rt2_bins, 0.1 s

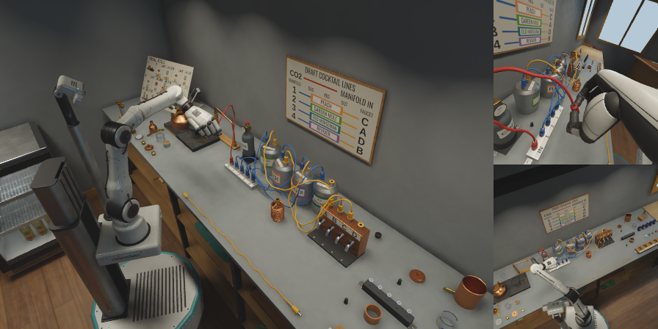R 551 294 1091, 40 -1 -92, 43 -88 20, 3, tips 25 48 155, 26 82 157, 9 64 89, -14 61 80, -31 59 72. Base. Camera 478 -1206 2029, 11 78 -61, 98 -19 -6

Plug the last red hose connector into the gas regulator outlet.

0 136 143 134 135 120 121 255 128 128 128 128 128 128 128 128 128 128 128 128 128 128 128 128 128 128
